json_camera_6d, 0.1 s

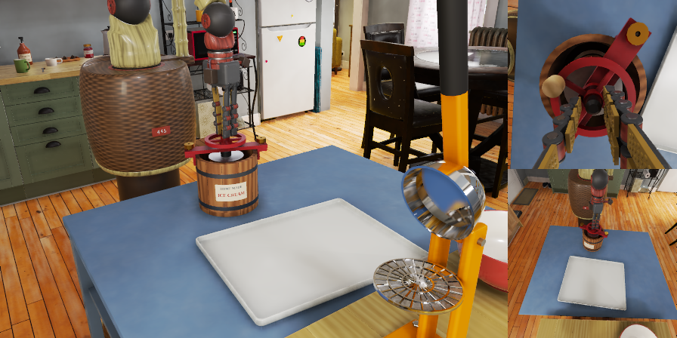R -79 -111 1204, 3 92 38, 72 25 -65, 28. Base. Camera 1435, -3 -92 -38
{"arm": {"position": [-0.079, -0.111, 1.204], "rotation": [0.698, -0.292, 0.654, 0.716, 0.250, -0.652], "gripper": 0.028}, "base": [0.000, 0.000, 0.000]}

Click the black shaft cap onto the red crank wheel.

{"arm": {"position": [-0.079, -0.119, 1.201], "rotation": [0.698, -0.292, 0.654, 0.716, 0.249, -0.652], "gripper": 0.028}, "base": [0.000, 0.000, 0.000]}
